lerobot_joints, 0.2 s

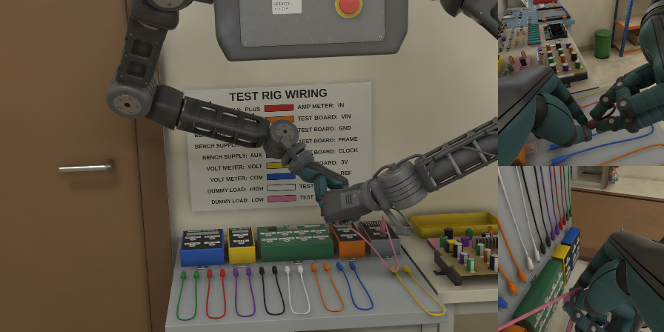R joints -39 44 -56 115 -106 -29 36, 135 -72 144, 86 -1 -51, 0 100 -1, 0, tips 15 37 124, 17 54 126, 7 44 69, -10 41 61. L joints 43 25 -101 100 81 -39 -16, 164 -72 138, -50 0 -86, -1 100 0, 0, tips 15 -38 125, 16 -58 127, 7 -44 63, -10 -42 56. Torso joints 589. Base. Camera -1296 153 610, 97 -3 -23, -4 -100 -4
{"right_j1.pos": -38.7, "right_j2.pos": 44.1, "right_j3.pos": -56.0, "right_j4.pos": 114.9, "right_j5.pos": -106.4, "right_j6.pos": -28.7, "right_j7.pos": 36.1, "right_grip.pos": 0, "right_thumb_x.pos": 15.0, "right_thumb_y.pos": 37.3, "right_thumb_z.pos": 124.4, "right_index_x.pos": 16.7, "right_index_y.pos": 54.4, "right_index_z.pos": 126.4, "right_middle_x.pos": 6.7, "right_middle_y.pos": 43.6, "right_middle_z.pos": 68.6, "right_ring_x.pos": -10.1, "right_ring_y.pos": 40.5, "right_ring_z.pos": 60.6, "left_j1.pos": 42.5, "left_j2.pos": 25.1, "left_j3.pos": -101.1, "left_j4.pos": 99.9, "left_j5.pos": 81.0, "left_j6.pos": -38.9, "left_j7.pos": -16.4, "left_grip.pos": 0, "left_thumb_x.pos": 14.5, "left_thumb_y.pos": -37.9, "left_thumb_z.pos": 125.2, "left_index_x.pos": 15.8, "left_index_y.pos": -58.4, "left_index_z.pos": 126.5, "left_middle_x.pos": 6.6, "left_middle_y.pos": -44.2, "left_middle_z.pos": 63.4, "left_ring_x.pos": -9.9, "left_ring_y.pos": -42.0, "left_ring_z.pos": 55.8, "t1.pos": 589.2, "forward.pos": 0.0, "left.pos": 0.0, "turn_left.pos": 0.0}

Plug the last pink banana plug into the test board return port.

{"right_j1.pos": -38.8, "right_j2.pos": 44.1, "right_j3.pos": -56.0, "right_j4.pos": 114.9, "right_j5.pos": -106.3, "right_j6.pos": -28.7, "right_j7.pos": 36.1, "right_grip.pos": 1, "right_thumb_x.pos": 15.9, "right_thumb_y.pos": 44.6, "right_thumb_z.pos": 122.3, "right_index_x.pos": 17.7, "right_index_y.pos": 44.3, "right_index_z.pos": 123.4, "right_middle_x.pos": 6.7, "right_middle_y.pos": 43.5, "right_middle_z.pos": 66.7, "right_ring_x.pos": -10.1, "right_ring_y.pos": 41.5, "right_ring_z.pos": 58.4, "left_j1.pos": 42.5, "left_j2.pos": 25.1, "left_j3.pos": -101.1, "left_j4.pos": 99.9, "left_j5.pos": 81.0, "left_j6.pos": -39.0, "left_j7.pos": -16.3, "left_grip.pos": 0, "left_thumb_x.pos": 14.5, "left_thumb_y.pos": -40.8, "left_thumb_z.pos": 124.2, "left_index_x.pos": 15.8, "left_index_y.pos": -54.3, "left_index_z.pos": 125.5, "left_middle_x.pos": 6.6, "left_middle_y.pos": -45.2, "left_middle_z.pos": 63.4, "left_ring_x.pos": -9.9, "left_ring_y.pos": -43.0, "left_ring_z.pos": 55.8, "t1.pos": 589.2, "forward.pos": 0.0, "left.pos": 0.0, "turn_left.pos": 0.0}
